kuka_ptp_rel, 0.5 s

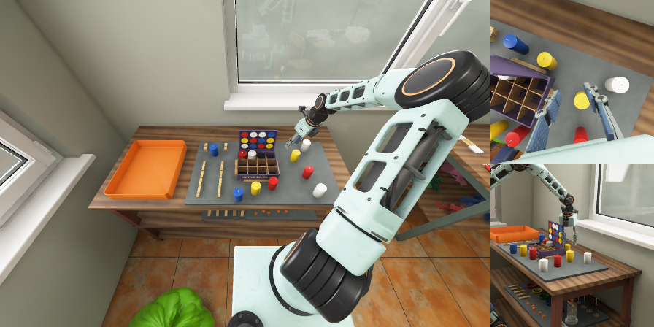R joints 44 49 38 93 -22 36 -39, 610 -114 135, 24 19 -95, 59 -80 -1, 55. Torso joints 347. Base. Head 0 52. Camera -4 135 737, 62 0 -78, 0 -100 0

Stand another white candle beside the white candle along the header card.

PTP_REL {A1 1.37, A2 11.38, A3 1.13, A4 -23.30, A5 -0.92, A6 13.59, A7 -9.78}
